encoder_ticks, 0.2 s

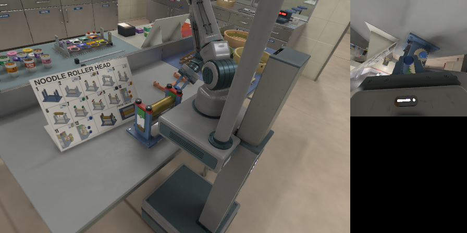R joints 25 48 -26 129 -127 -73 -40, 312 -93 122, 2 82 -58, -86 -28 -43, 26. Torso joints 595. Base. Camera -248 714 717, 44 -64 -63, -76 -64 12
2330,2591,1749,3520,605,1213,1597,26,595,0,0,2048

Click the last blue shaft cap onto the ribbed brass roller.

2354,2623,1688,3538,562,1169,1723,0,595,0,0,2048
